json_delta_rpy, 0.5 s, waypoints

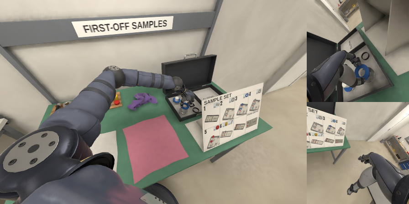R 387 -472 1225, 0 0 -100, 100 0 0, 96, tips 15 -12 123, 21 106 124, 4 106 125, -13 107 122, -28 104 102. L 654 106 935, 2 -1 -100, -80 59 -2, 41, tips 15 -13 125, 24 -67 125, 6 -71 125, -10 -43 56, -22 -42 51. Base. Head 32 46. Camera 119 42 1460, 59 36 -72, 52 -85 0

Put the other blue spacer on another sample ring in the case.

{"right": {"position": {"x": -0.1, "y": 0.1, "z": -0.2}}, "left": {"position": {"x": 0.8, "y": -0.9, "z": -10.0}, "grip": 0.27, "thumb": {"thumb_x": 0.9, "thumb_y": -12.2, "thumb_z": -1.2}, "index": {"index_x": -0.9, "index_y": 5.1, "index_z": -1.2}, "middle": {"middle_x": 0.0, "middle_y": 7.1, "middle_z": -2.1}, "ring": {"ring_x": -0.1, "ring_y": -0.2, "ring_z": -0.2}, "little": {"little_x": 0.3, "little_y": 0.0, "little_z": -0.1}}}
